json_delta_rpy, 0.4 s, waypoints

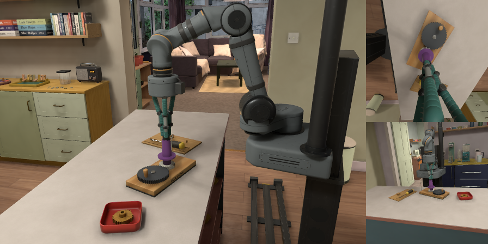R 412 255 154, -1 0 -100, 47 88 0, 8. Base. Camera -56 1077 520, 41 -85 -33, -90 -43 -2

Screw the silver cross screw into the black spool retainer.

{"arm": {"position": {"x": -0.3, "y": -0.7, "z": 0.7}, "rotation": {"roll": -0.3, "pitch": -0.2, "yaw": -48.7}, "grip": 0.00}, "base": {"forward": 0.0, "left": 0.5, "turn_left": 0.0}}
